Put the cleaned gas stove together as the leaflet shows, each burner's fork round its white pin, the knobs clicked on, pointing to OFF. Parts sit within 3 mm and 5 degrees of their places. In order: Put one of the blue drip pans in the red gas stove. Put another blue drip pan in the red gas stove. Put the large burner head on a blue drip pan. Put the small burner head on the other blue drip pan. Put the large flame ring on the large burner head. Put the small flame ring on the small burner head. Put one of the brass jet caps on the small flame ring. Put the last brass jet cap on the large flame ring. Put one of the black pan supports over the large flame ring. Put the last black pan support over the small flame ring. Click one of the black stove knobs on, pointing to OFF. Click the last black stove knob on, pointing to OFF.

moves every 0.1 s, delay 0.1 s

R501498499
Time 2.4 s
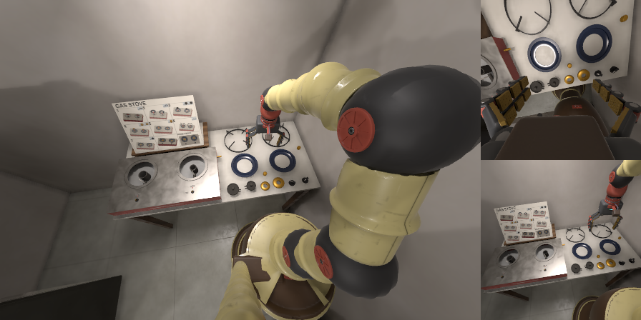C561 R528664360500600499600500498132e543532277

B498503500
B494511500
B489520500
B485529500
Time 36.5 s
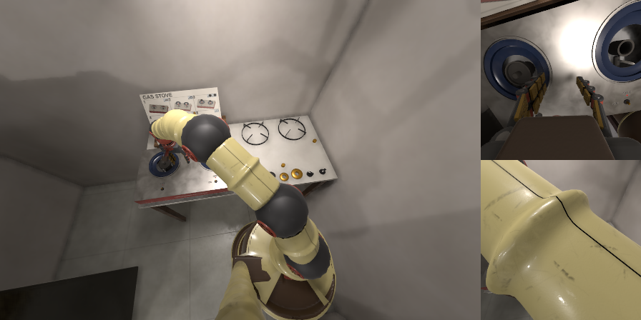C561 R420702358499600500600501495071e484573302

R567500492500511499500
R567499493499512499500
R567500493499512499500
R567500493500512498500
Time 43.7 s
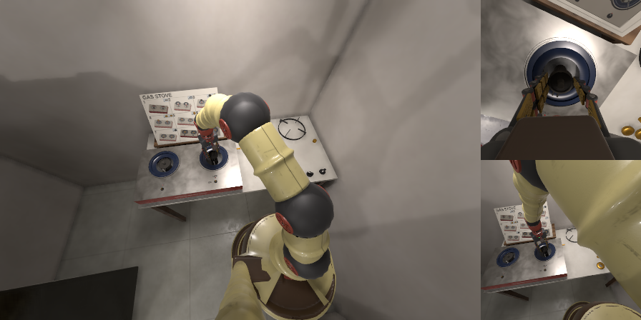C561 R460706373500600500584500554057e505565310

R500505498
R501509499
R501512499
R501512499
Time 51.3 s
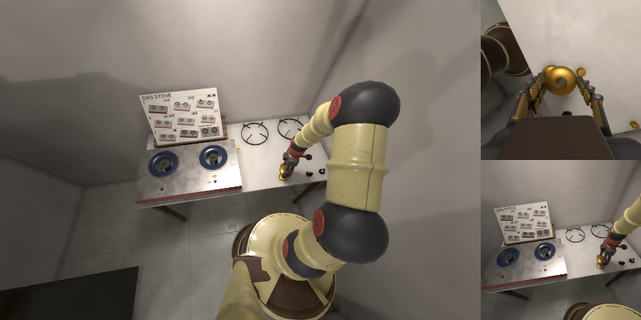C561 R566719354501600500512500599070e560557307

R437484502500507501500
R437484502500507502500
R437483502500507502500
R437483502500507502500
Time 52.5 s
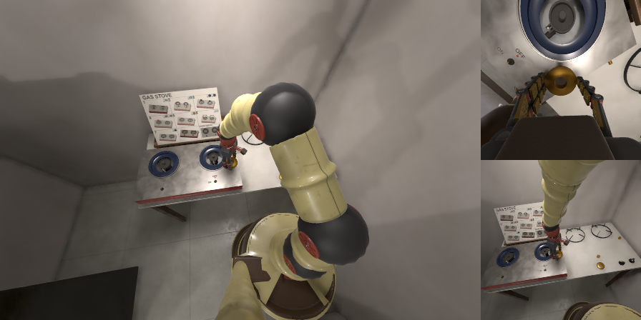C561 R485702357502600500542499591070e520552299

R436494502500507501500
R437495502500507501500
R436496502500507502500
R436497502500507502500
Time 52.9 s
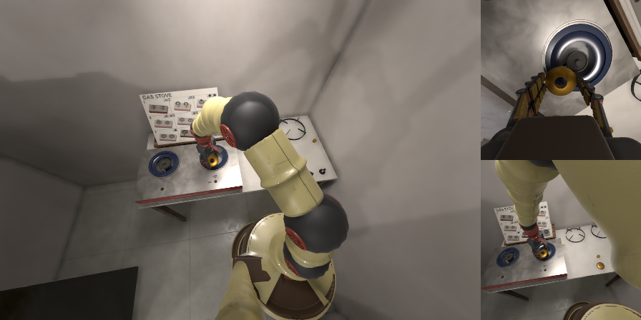C561 R457700358502600500551499586070e506557300

R436498502501506501500
R436498502501506501500
R436498502500507502500
R437498502500507502500
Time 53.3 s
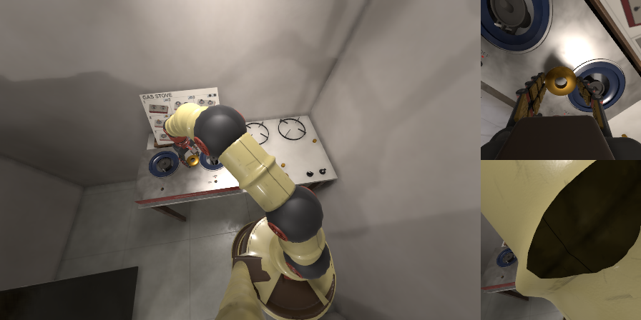C561 R429700359502600500560499580070e492566301

R437500502500507501500
R438502501501507501500
R441505501501507501500
R446506501501506502500
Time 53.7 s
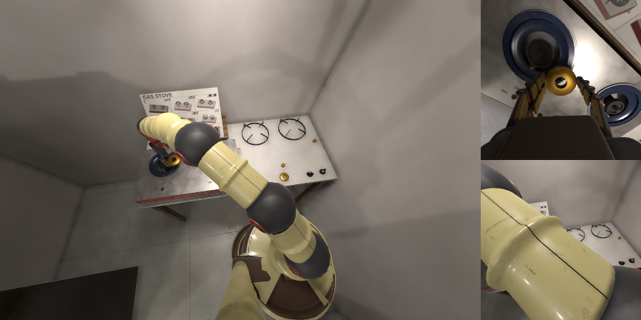C561 R402701360502600500568499573070e477580303

R460505501501504502500
R476503501501503502500
R489499500
R498497499500500501500
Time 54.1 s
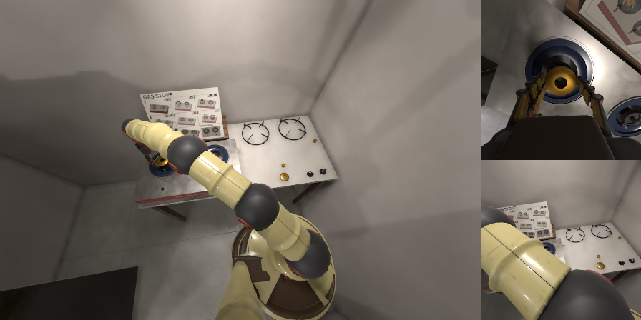C561 R387704361501600500572499569070e468594304

hold
R502498499
hold
hold
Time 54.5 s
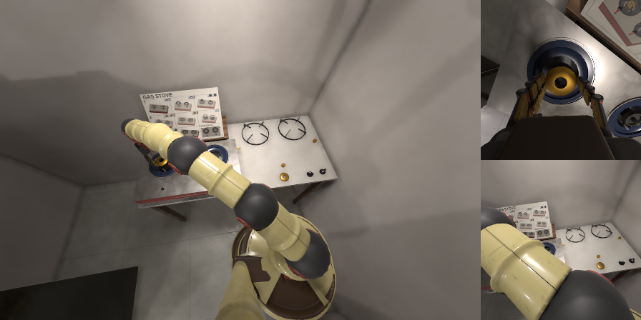C561 R386704361500600500572500569070e467595304

hold
R503497499
hold
hold
hold
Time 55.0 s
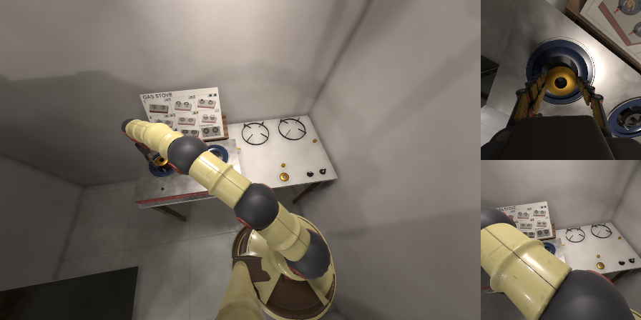C561 R387704361500600500572500569070e467595304

R501502498
R500506498
R500508498
R501507499
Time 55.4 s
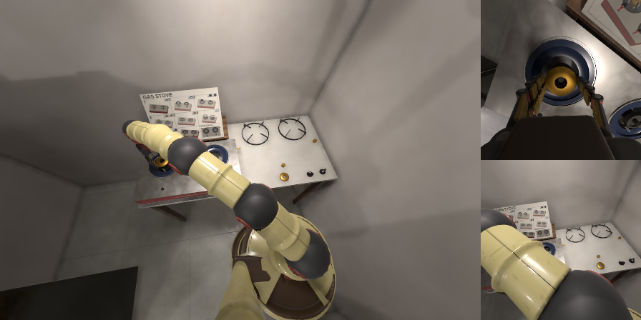C561 R386707361500600500572500569070e467596304

R502508499
R502508499
R501506498
R501502498
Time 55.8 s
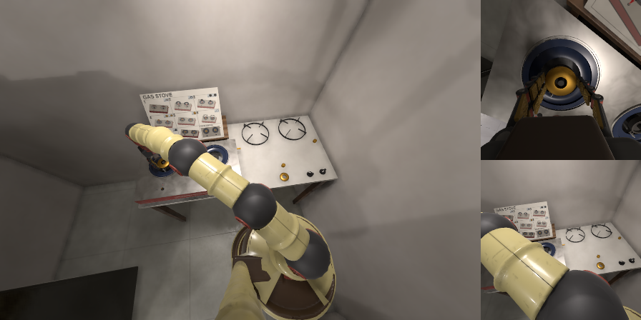C561 R386711361500600500572500569070e466599305

hold
R502499499
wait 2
R502500499500500500510
hold
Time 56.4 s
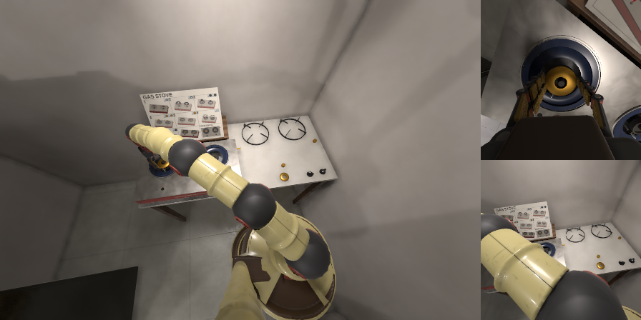C561 R386712361501600500572499569070e466600305

hold
hold
hold
hold
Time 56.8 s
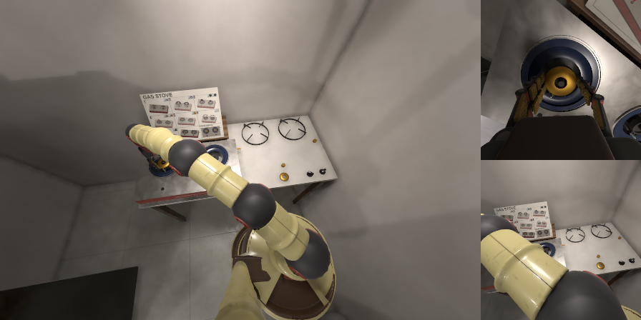C561 R386712361501600500572499569075e466600305

R501496498
hold
R501494498
R502489499
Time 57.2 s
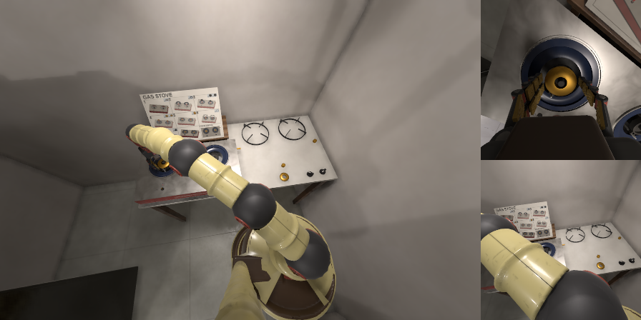C561 R386712361501600500572499569081e466600305

R507482499500500500491
R518477498
R532478496
R547483495
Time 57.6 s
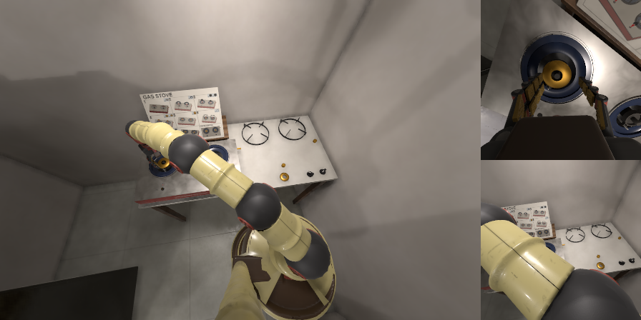C561 R392705361500600500572500569080e469593304

R558490494
R562494495
R563497494
R564498494
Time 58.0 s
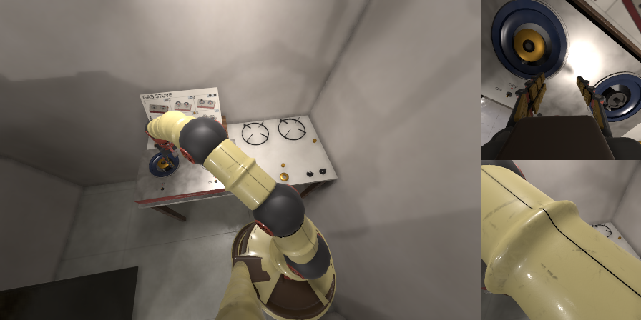C561 R416702359500600501572500569072e481575302

R564498494
R564498494
R564498494
R564498494
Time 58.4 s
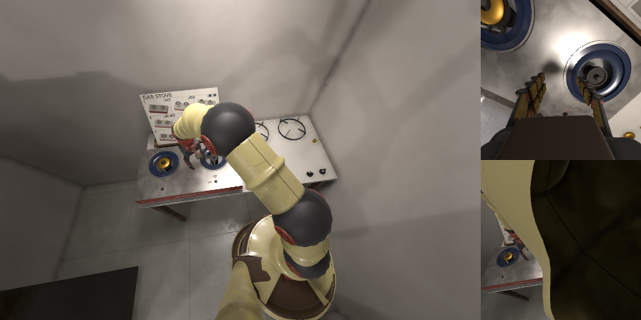C561 R443702356499600500572500569072e496563300

R564499494
R564501494
R564503495
R564504495
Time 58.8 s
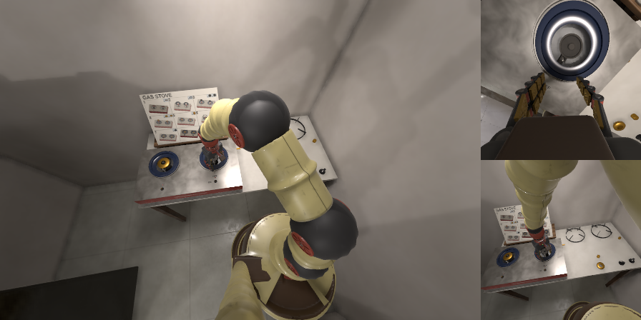C561 R470703354499600500572500569072e510555298

R564504495
R564504495
R564505494
R564506494
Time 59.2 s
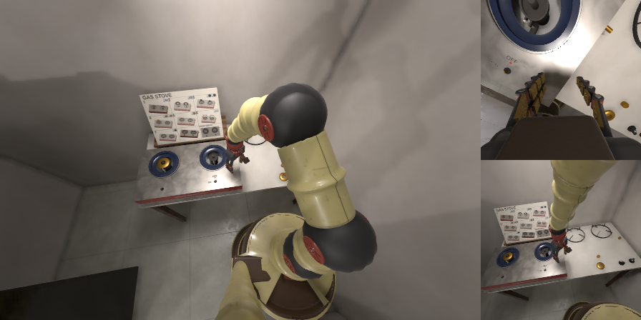C561 R498705352499600500572501569072e523551297

R564509495
R563513496
R562516495
R562517495
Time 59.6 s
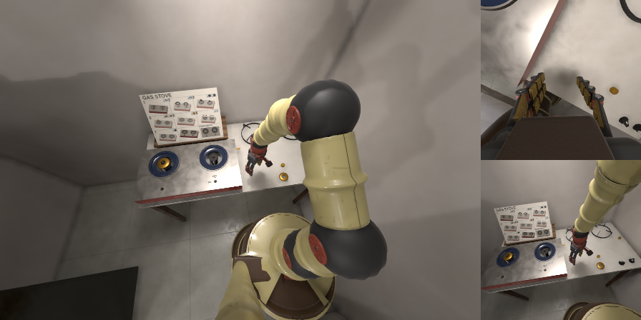C561 R524710350499600500572501569072e536550298

R562518495
R562518495
R561518495
R558517496
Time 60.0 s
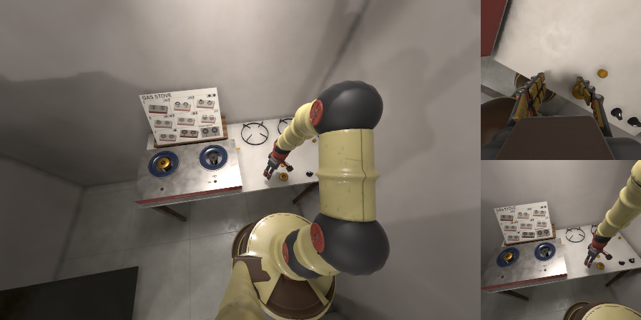C561 R550718348499600500572501569072e549554303

R548514496500501498500
R534509497
R519505499
R508501500
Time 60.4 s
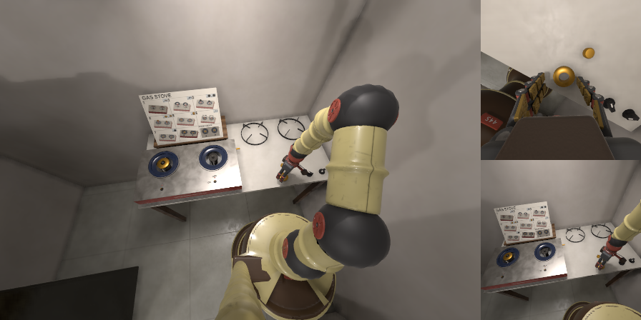C561 R568724346499600499573501569071e560558306

hold
hold
R500499500
hold
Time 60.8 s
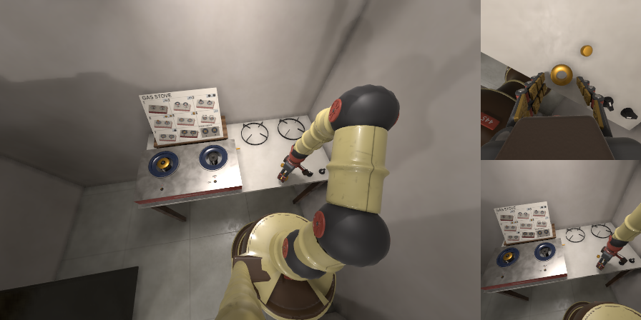C561 R569724346500600500573500569072e561559307

hold
R500499500
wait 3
R500503500
R499508501
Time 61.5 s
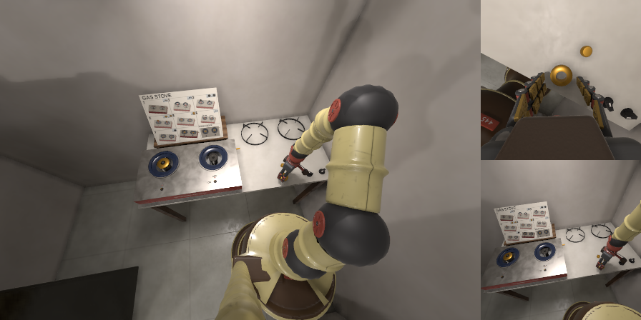C561 R569725347500600500573500569072e561559307

R499512501
R500514500500500500460
R500511500501500500460
R500505500501500500460
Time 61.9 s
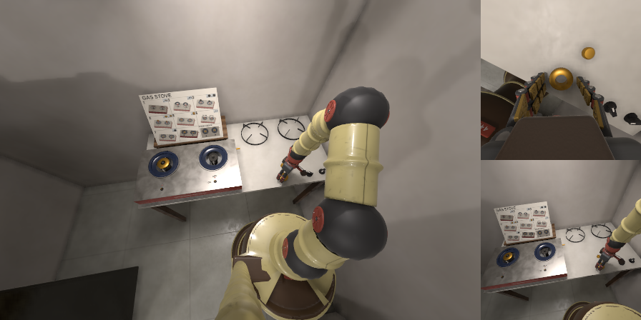C561 R569730347500600499573500569072e561563311

R500501499
hold
R500498499500500500460
R501498499500500500460
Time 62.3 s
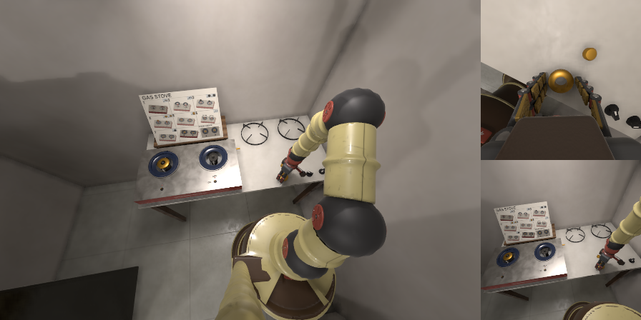C561 R568732347500600500573500569062e562564312

R501499499500500500490
R500498499500500500490
R500498499500500500490
hold
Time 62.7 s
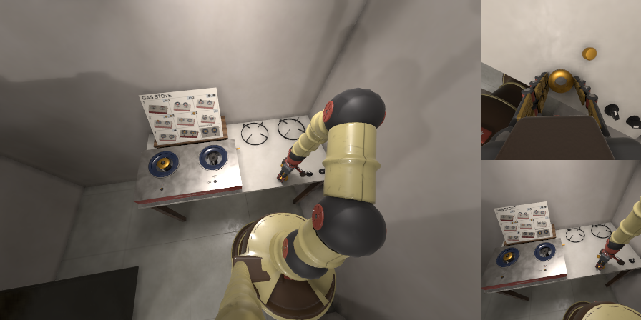C561 R569732347500600500573500569057e562564312

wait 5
R500498499
hold
hold
R497492500
R491485501
R477479504
